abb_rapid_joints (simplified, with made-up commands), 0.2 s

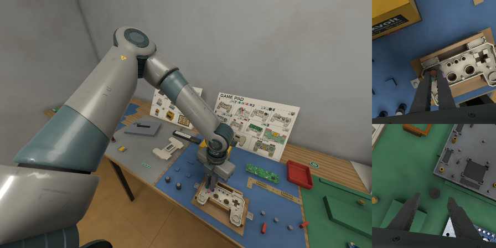R joints 118 79 -123 120 -105 93 -56, 467 -556 63, 4 -34 -94, -99 -11 0, 60. L joints 121 13 -127 126 101 -50 75, 440 47 44, 0 0 -100, -41 -91 0, 12. Torso joints 603. Base. Camera 137 31 545, 77 31 -56, 38 -93 0
T_ROB_R: MoveAbsJ [117.5,78.8,-122.8,120.0,-105.1,93.5,-55.9], v10, fine, tool0;
T_ROB_R: g_MoveTo 59.7;
T_ROB_L: MoveAbsJ [120.5,13.3,-127.3,125.9,100.8,-50.4,74.7], v10, fine, tool0;
T_ROB_L: g_MoveTo 12.2;
Set_torso [603.3];
Set_base [0.0,0.0,0.0];

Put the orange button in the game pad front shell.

T_ROB_R: MoveAbsJ [117.6,80.3,-122.2,117.9,-103.0,91.8,-59.2], v50, fine, tool0;
T_ROB_R: g_MoveTo 45.7;
T_ROB_L: MoveAbsJ [120.5,13.2,-127.3,125.9,101.0,-50.5,74.7], v10, fine, tool0;
T_ROB_L: g_MoveTo 27.2;
